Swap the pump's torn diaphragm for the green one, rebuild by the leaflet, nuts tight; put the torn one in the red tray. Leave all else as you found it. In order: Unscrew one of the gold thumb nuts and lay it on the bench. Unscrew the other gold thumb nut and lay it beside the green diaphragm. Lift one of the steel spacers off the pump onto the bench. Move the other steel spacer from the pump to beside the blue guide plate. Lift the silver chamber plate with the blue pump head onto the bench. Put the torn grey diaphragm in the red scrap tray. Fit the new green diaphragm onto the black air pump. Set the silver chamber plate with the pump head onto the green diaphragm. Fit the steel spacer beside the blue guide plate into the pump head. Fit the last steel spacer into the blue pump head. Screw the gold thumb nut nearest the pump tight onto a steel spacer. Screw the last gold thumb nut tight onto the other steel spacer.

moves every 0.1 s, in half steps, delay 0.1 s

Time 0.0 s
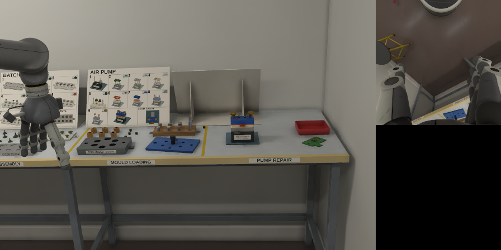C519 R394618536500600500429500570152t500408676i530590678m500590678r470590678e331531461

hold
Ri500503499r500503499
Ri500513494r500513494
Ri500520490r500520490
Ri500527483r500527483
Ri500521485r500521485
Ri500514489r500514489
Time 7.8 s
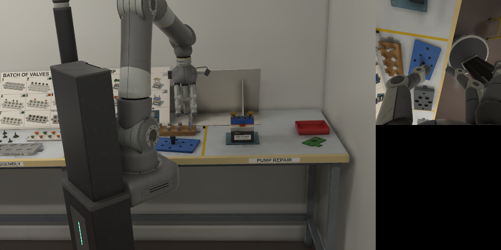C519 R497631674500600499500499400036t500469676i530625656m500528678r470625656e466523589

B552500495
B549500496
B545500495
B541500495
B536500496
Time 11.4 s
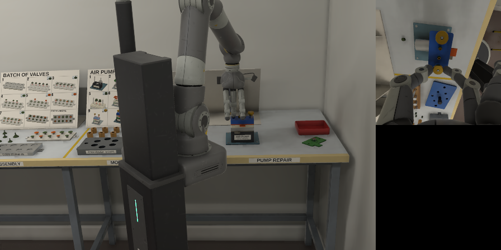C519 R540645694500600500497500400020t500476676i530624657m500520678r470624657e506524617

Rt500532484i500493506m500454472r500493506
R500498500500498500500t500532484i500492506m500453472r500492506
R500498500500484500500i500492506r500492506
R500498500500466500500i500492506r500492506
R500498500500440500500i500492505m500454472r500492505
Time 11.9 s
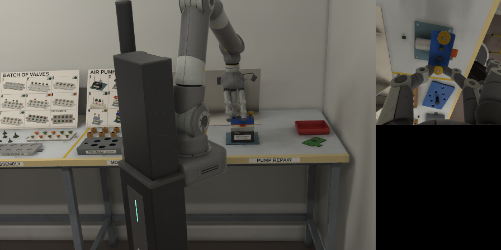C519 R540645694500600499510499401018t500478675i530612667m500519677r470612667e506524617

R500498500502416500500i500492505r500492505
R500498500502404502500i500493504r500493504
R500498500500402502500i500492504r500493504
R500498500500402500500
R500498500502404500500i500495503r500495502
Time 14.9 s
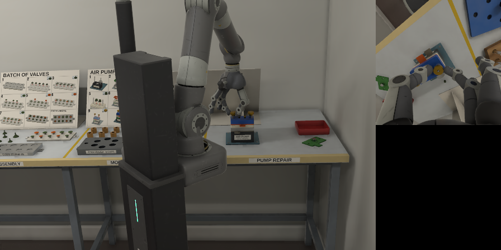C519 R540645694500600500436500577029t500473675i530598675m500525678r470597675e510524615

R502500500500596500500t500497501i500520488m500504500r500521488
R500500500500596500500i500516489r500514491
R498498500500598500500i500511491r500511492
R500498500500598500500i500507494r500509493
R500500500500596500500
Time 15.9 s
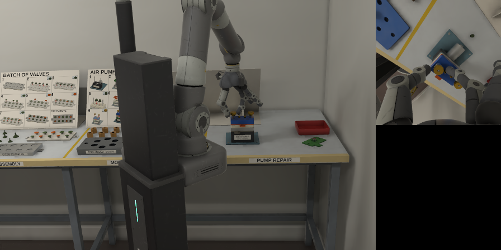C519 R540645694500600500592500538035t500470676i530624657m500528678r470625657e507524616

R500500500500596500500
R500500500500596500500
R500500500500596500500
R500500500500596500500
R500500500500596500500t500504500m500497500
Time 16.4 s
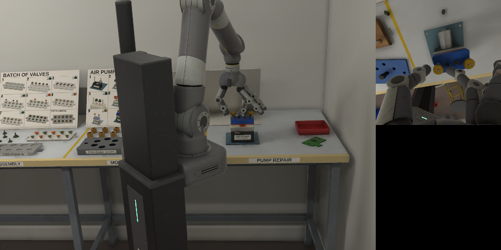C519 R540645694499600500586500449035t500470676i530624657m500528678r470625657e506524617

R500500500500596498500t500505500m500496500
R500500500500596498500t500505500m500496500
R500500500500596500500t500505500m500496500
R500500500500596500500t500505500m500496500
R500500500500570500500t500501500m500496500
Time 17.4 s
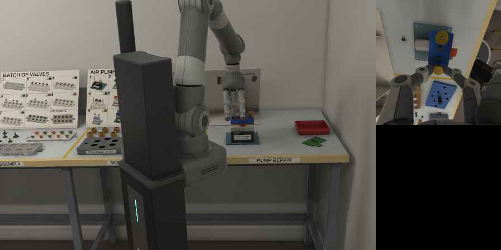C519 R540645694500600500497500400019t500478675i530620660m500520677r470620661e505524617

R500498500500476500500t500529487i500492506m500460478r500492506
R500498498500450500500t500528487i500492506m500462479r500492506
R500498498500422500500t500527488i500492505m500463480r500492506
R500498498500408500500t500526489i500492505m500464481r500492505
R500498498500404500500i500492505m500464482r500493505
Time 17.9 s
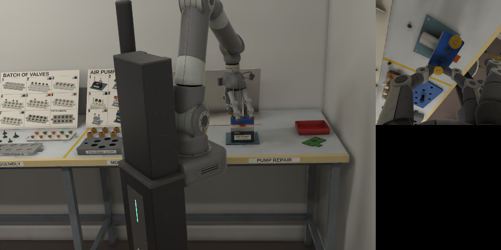C519 R540645694500600499550499414019t500478675i530608669m500520677r470609670e506524617

R500498498500402502500t500525489i500492505m500465482r500496502
R500498498500402502500i500492504r500497502
R500498498502404500500i500492504r500501499
R500498498502404500500
R500498500500402502500
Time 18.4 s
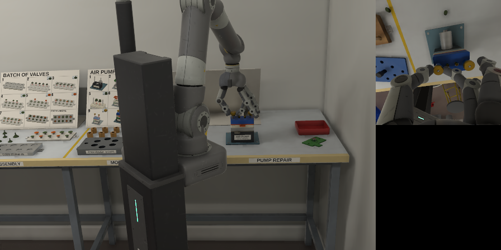C519 R540645694500600500599500489019t500478675i530597675m500520677r470602674e506524616

R500498500500404502500
R500498498500404500500
R500498498500402500500
R500498500500404500500
R500498498500404502500
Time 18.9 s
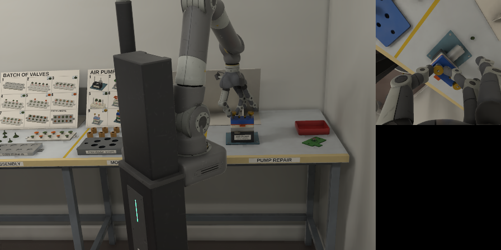C519 R540645694500600500568500573019t500478675i530595676m500520677r470602674e507524616

R500498498500404502500
R500498500500404500500
R500498498500404500500
R500498498498402500500
R500498500498402500500
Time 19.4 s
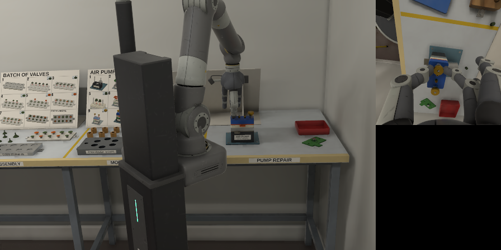C519 R540645694500600500481500598019t500478675i530595676m500520677r470602674e509524616

R500498500500404500500
R500498498500404500500e511500493
R500498498500404500500
R500500498500404500500
R498498498500404500500
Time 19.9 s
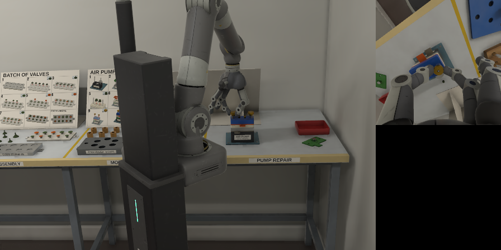C519 R540645694500600500410500544014t500480675i530595676m500517676r470602674e511524614

R500500500500430500500t500511496m500482493r500503498
R500498500500482500500t500499500m500501500r500501500
R498498498500534500500t500497501m500503501
R500500500498572500500t500496500m500504500
R500500500498592500500t500496500m500504500r500500501
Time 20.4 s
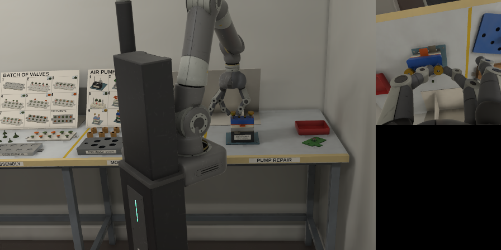C519 R540644694500600500409500542023t500476676i530595676m500522678r470602674e511524615

R500500500500596500500t500494500i500507497m500506500r500505497
R500500498500598498500t500494500i500516491r500513491
R500500498500598498500t500496500i500517490r500513491
R500500500500596500500i500516489r500509494
R500498500500596500500i500514490r500511491
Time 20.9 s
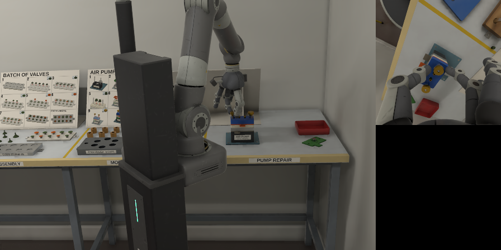C519 R540645694500600499480501598035t500470676i530613666m500528678r470614666e509524615

R500498500500596500500i500511492r500510492
R498500500500596500500r500508493
R500500500500596500500i500502498
R500500500500596500500r500502498
R500500500500596500500i500502498r500504497
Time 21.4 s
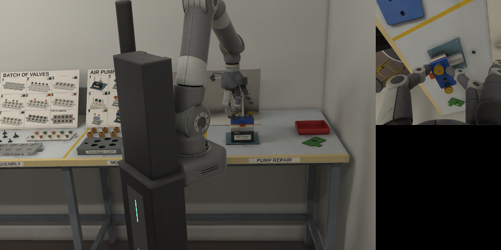C519 R540645694499600499566501575035t500470676i530622659m500528678r470622660e508524616

R500500500500596498500i500504497
R500500500500596498500r500502498
R500500500500596500500i500502498
R500500500500596500500
R500498500500596500500
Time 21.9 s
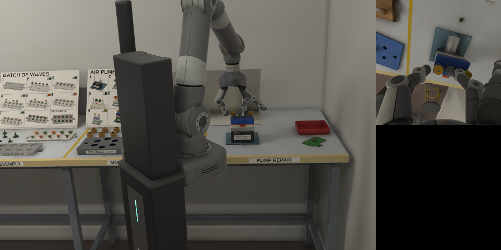C519 R540645694500600499600500491035t500470676i530625657m500528678r470625657e507524617

R500498500500596500500
R500500500500596498500
R500500500500596498500t500504500m500496500
R500500500500596500500
R500500500500596500500t500504500m500496500
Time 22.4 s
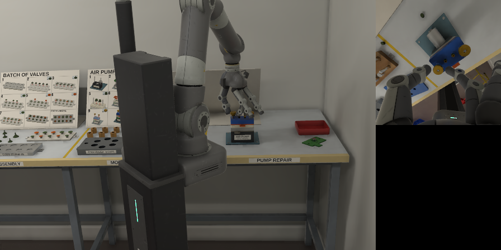C519 R540644694500600500552500415030t500472676i530625657m500525678r470625657e506524617

R500500500500596500500t500504500m500496500
R500500500500580500500t500504500m500496500
R500500500500528500500t500504500m500496500
R500500500500474500500t500499500m500496500
R500500500500434500500t500505498i500498501m500492497r500498501
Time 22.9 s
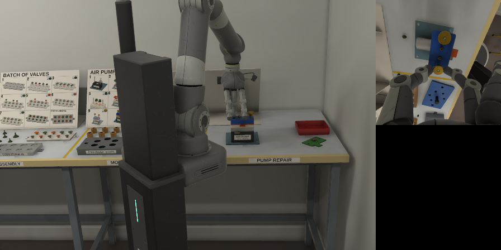C519 R540644694499600500512500401023t500475676i530625657m500522678r470625657e505524617

R500500500500412500500t500514495i500494505m500478491r500494505
R500500500500404500500t500523490i500493506m500467483r500493506
R500500500500402500500t500524490i500492506m500466483r500492506
R500498500500402500500i500492506m500465483r500492506
R500498500502404500500i500492506r500492506
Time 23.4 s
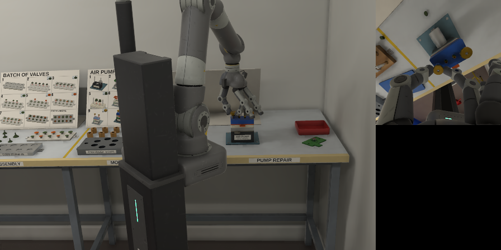C519 R540645694500600499585499448019t500478675i530615664m500520677r470615665e506524617

R500498500502404502500i500492505r500492505
R500498500500402502500i500492505r500492505
R500500500500404500500i500492505r500492505
R500498500500404500500i500492505r500492505
R500498500500404500500i500492504r500492504
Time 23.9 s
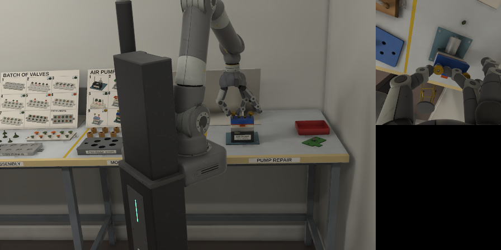C519 R540645694500600500593500537019t500478675i530603672m500520677r470603672e507524616

R498500500500404502500
R498498500500402502500i500495502r500495502
R498500500500402500500
R498500500500404500500
R498498500498404500500
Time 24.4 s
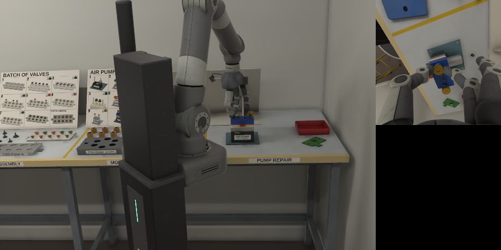C519 R540645694500600500526500597019t500478675i530596676m500520677r470596676e508524616

R498500500498404500500
R498500498500404502500
R498500498500402502500
R498500498500402500500
R498500498498404500500
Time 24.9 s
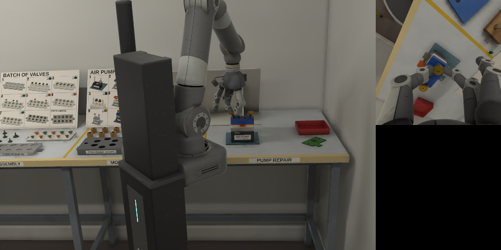C519 R540645694500600500438500578019t500478675i530596676m500520677r470596676e509524615

R498500498498404500500
R498500498500404500500
R498500498500410500500
R500500498500444500500
hold
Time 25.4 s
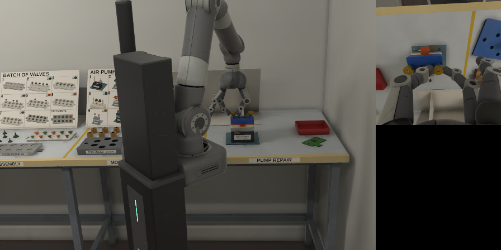C519 R540645694500600500401500510019t500478675i530596676m500520677r470596676e511524615

hold
hold
R500498498498516500500t500512496m500481493
R500498498498536500500t500499500m500499500
R500500498500564500500t500498500m500501500
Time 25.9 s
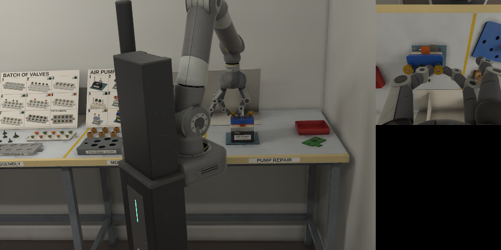C519 R540644694500600499402500522021t500477675i530596676m500521678r470596676e511524615

R500500498500586500500t500498500m500502500
R500500498500596498500t500497500m500503500
R500500500500598498500t500495500i500508496m500505500r500508496
R500498500500598500500i500516491m500505500r500516491
R500498500500596500500i500517490r500517490
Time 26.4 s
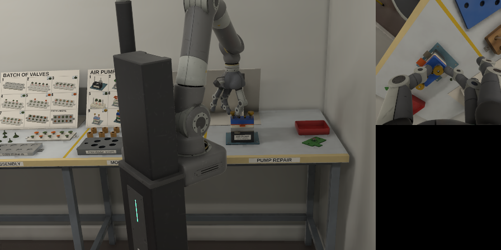C519 R540644694500600500456500590032t500471675i530603672m500526678r470603672e509524615

R500500500500596500500i500516490r500516489
R500500498500596500500t500499500i500512491m500501500r500512491
R500500500500596500500i500510492r500509493
R500500500500596500500r500506495
R500500500500596500500r500504497
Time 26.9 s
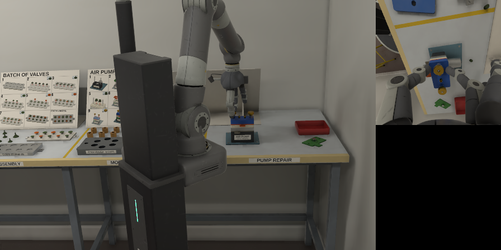C519 R540644694500600499545501589035t500470675i530623658m500528678r470622659e508524616

R500500500500596500500r500503498
R500500500500596500500i500501499
R500500500500596500500
R500498500500596500500
R500498500500596498500
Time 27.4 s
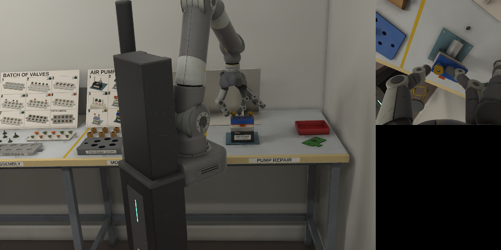C519 R540644694499600500598501517035t500470675i530624657m500528678r470625657e507524616

R500500500500596498500
R500500500500598500500
R500500500500596500500
R500500500500596500500t500504500m500495500
R500500500500596500500
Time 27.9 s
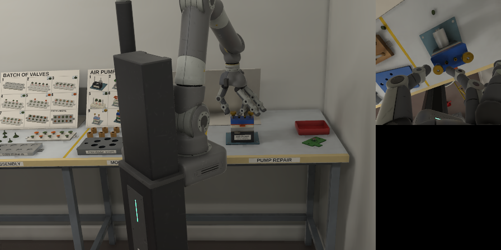C519 R540644694500600500572500431034t500470675i530624657m500527678r470625657e506524617

R500500500500596500500t500504500m500495500
R500500500500596500500t500504500m500495500
R500500500500592498500t500504500m500495500
Rt500504500m500500501
R498500500500494500500t500502500m500496499
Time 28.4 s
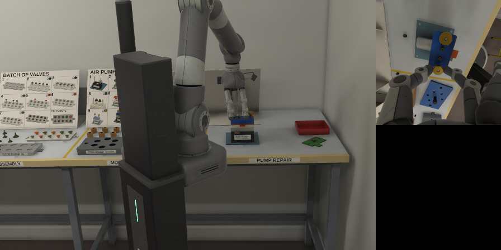C519 R540644694500600500503500400023t500475676i530624657m500522679r470625657e505524617

R500500500500448502500t500510496i500495504m500481492r500497503
R500500498500418500500t500519492i500493506m500468485r500493506
R500500500500404500500t500523490i500492506m500464482r500492506
R500500500500402500500i500492506m500466482r500492506
R500498500500404500500t500523490i500492506m500465482r500492506
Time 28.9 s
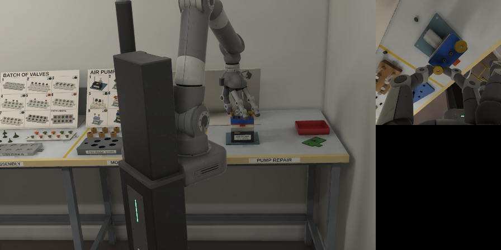C519 R540644694500600500569500427019t500477675i530616664m500519677r470616664e506524617

R500498500500404500500i500492505r500492505
R498498500500404502500i500492505r500492505
R498498500500404502500i500492505r500492505
R498498500500402500500i500492505r500492505
R498498498500402500500i500492504r500492505
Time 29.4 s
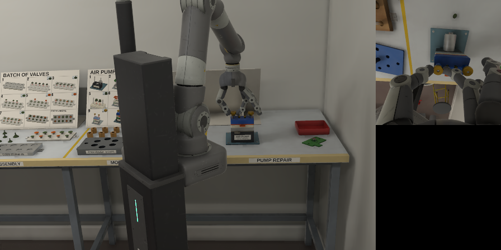C519 R540644694500600499599500512019t500477675i530604672m500519677r470604672e507524617

R498500498500404502500i500491504r500493503
R498500498500404502500
R498498498500404502500i500496502r500497501
R498498498500404500500r500497501
R500500498500404500500
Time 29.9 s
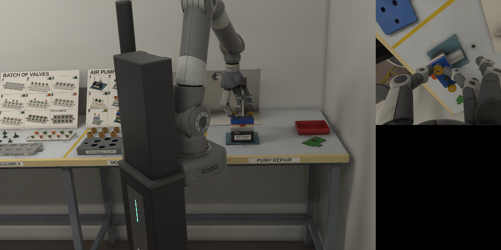C519 R540644694500600500550500587019t500477675i530595676m500520677r470596675e508524616

R500500498500404500500e512502495
R500500498498404502500
R500500498498404502500
R498500498500404500500
R500500498500402500500
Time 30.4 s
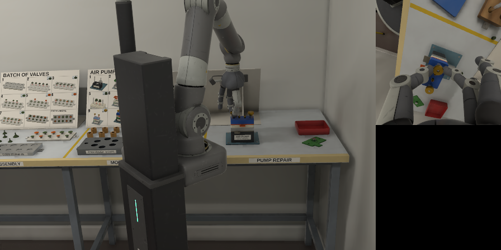C519 R540644694500600500461500592019t500477675i530594676m500520677r470595676e510524615

R500500498500402500500
R500500498500404500500
R500500498500404500500
R500500498498404500500t500521491m500466483
R500498498498440500500t500511497m500483494
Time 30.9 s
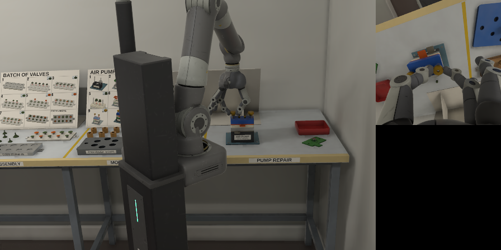C519 R540644694500600500403500523019t500477675i530594676m500519677r470595676e511524614

R500498498500494500500t500499500m500500501
R500498498500544500500t500499500m500501500
R500500498500578500500t500498499m500502499
R500500500500594498500t500497499m500503499
R500500500500598498500t500494500i500510495m500506500r500510495
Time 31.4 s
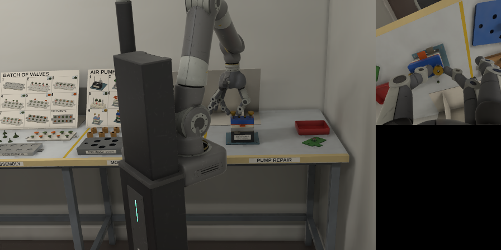C519 R540644694500600500421500561025t500475675i530594676m500523678r470595676e510524615

R500500500500598500500t500495501i500517491m500506500r500520489
R500500500500598500500i500517490m500504500r500520489
R502498500500596500500i500516490r500515490
R500498500500596500500i500513491r500511491
R500500500500596500500i500510492r500508493
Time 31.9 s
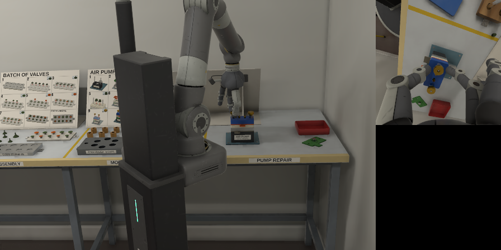C519 R540644694500600499502501600035t500470676i530619662m500528678r470618662e509524615

R500500500500596500500i500505495r500506495
R500500500500596500500i500503497
R500500500500596500500
R500500500500596500500
R500500500500596498500
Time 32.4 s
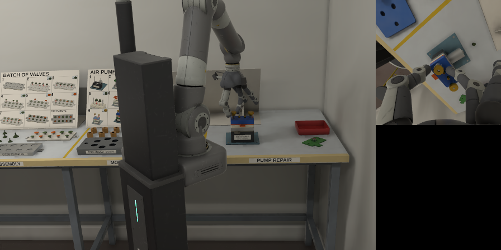C519 R540644694499600500581501558035t500470676i530624657m500529678r470625657e508524616

R500500500500596498500
R498500500500596500500
R500500500500596500500
R500500500500596500500
R500498500500596500500
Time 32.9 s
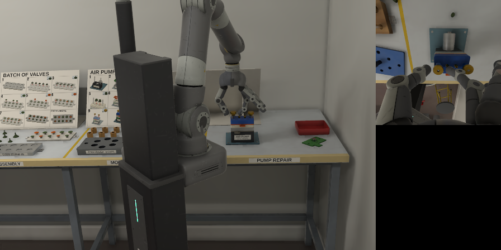C519 R540644694500600500595500470035t500470676i530624657m500529678r470625657e507524616

R500498500500596500500t500502500m500498500
R500500500500596500500t500505500m500496500
R500502500500596498500
R500500500500596498500t500504500m500496500
R500500500500596500500t500504500m500496500
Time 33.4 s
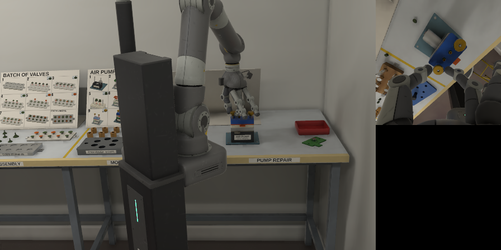C519 R540644694500600500532500405027t500474676i530624657m500525678r470625657e505524617

R500500500500578500500t500504500m500496500
R500500500500540500500t500499500m500496500
Rt500501500m500499500
Rt500509497i500497502m500487495r500497503
Rt500518493i500493506m500475489r500493506
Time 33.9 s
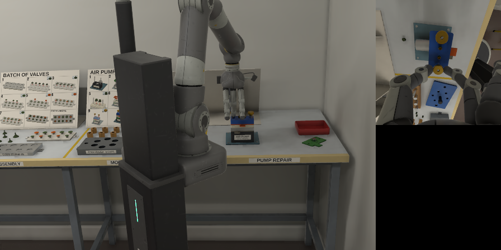C519 R540644694500600500497500400022t500476676i530623658m500521678r470624657e505524617

R500500500500492500500t500525489i500492506m500465482r500493506
R502498498500478500500i500492506m500466483r500492506
R502498498500456500500t500522491i500492506m500468485r500492506
R500498500500428500500t500518493i500492505m500475489r500492506
R500498500500408500500t500521491i500492505m500470486r500492505
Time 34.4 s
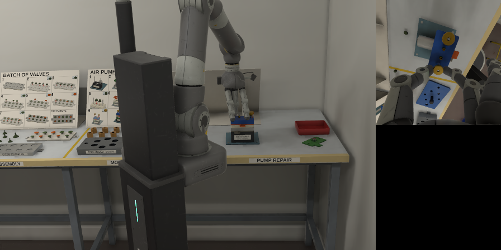C519 R540644694500600500530500405019t500478675i530611667m500520677r470612667e505524617

R502498500500402500500t500523490i500492505m500466484r500492505
R500498500500402500500i500492504m500466483r500492505
R500498500500404500500i500492504r500492504
R500498500500404502500i500493504
R500498500500404502500r500496502
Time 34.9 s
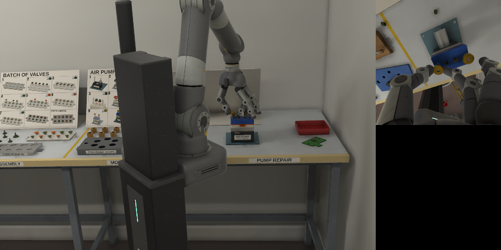C519 R540644694500600499595500468019t500478675i530599673m500520677r470600674e506524617

R500498500500404500500i500495503r500495502
R500498500502404500500
R500498500500402502500
R500498500500402502500
R498500500500404500500
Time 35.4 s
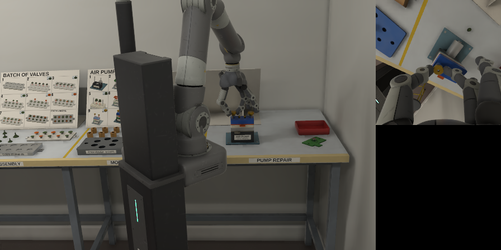C519 R540644694500600500582501557019t500478675i530595676m500520677r470595676e507524616

R498498500500404500500
R498498500500404502500
R498500500500404502500
R498500498500402500500
R498498498500402500500
